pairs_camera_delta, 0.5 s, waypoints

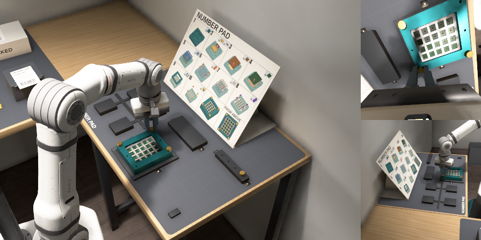R -94 25 1338, -1 73 69, -95 22 -24, 14. Camera 985, 0 -73 -69

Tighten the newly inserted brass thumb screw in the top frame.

position x=+0 y=+0 z=+0 rotation rx=-0.5 ry=+25.6 rz=+24.0 grip=+15
